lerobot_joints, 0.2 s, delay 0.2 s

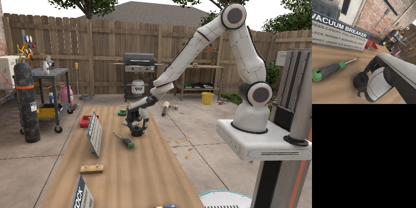R joints 9 20 123 -85 16 96, 613 -123 33, 0 1 -100, 84 -54 -1, 30, tips 21 32 177, 22 104 178, 9 62 93, -14 57 83, -30 58 75. Torso joints 492. Camera 614 845 460, -10 -95 -28, -100 9 4
{"j1.pos": 9.3, "j2.pos": 20.1, "j3.pos": 123.3, "j4.pos": -85.3, "j5.pos": 15.9, "j6.pos": 96.5, "grip.pos": 22, "thumb_x.pos": 20.9, "thumb_y.pos": 31.9, "thumb_z.pos": 176.5, "index_x.pos": 21.5, "index_y.pos": 103.7, "index_z.pos": 177.8, "middle_x.pos": 8.8, "middle_y.pos": 62.0, "middle_z.pos": 93.3, "ring_x.pos": -14.1, "ring_y.pos": 57.5, "ring_z.pos": 83.0, "little_x.pos": -30.3, "little_y.pos": 57.9, "little_z.pos": 75.1, "t1.pos": 492.5}

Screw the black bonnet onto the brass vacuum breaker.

{"j1.pos": 9.3, "j2.pos": 15.6, "j3.pos": 122.6, "j4.pos": -68.9, "j5.pos": 18.1, "j6.pos": 75.7, "grip.pos": 11, "thumb_x.pos": 25.9, "thumb_y.pos": 75.9, "thumb_z.pos": 161.5, "index_x.pos": 27.2, "index_y.pos": 60.3, "index_z.pos": 163.9, "middle_x.pos": 8.8, "middle_y.pos": 63.6, "middle_z.pos": 89.6, "ring_x.pos": -14.1, "ring_y.pos": 59.8, "ring_z.pos": 79.4, "little_x.pos": -30.4, "little_y.pos": 59.0, "little_z.pos": 72.2, "t1.pos": 492.6}
